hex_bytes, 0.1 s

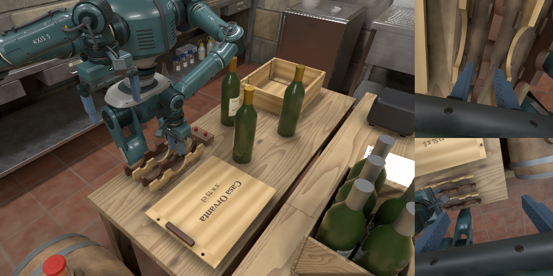R -215 368 564, 1 100 0, -64 0 -77, 110. L -109 672 755, 0 100 1, -77 -1 64, 32. Base. Camera 1537, 0 63 77, 100 0 0

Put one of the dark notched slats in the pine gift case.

8008008008008008000008017FE843800800800B58800800800
